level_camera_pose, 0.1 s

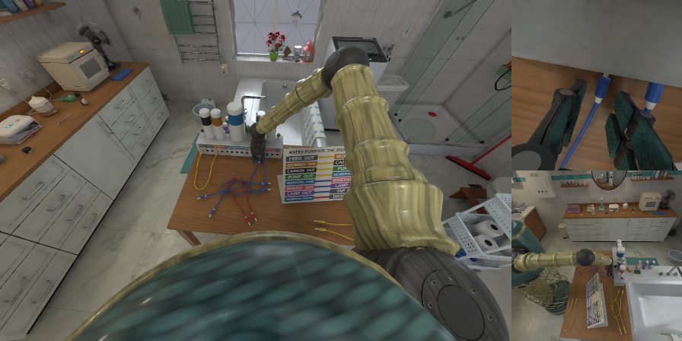R 17 822 728, 2 100 4, 98 -1 -18, 35. Base. Head -18 52. Camera 1661, 0 79 62, 100 0 0
R504706432502600504598499482035 B500500500 E500500

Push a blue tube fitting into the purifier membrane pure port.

R504710432501600504598499483035
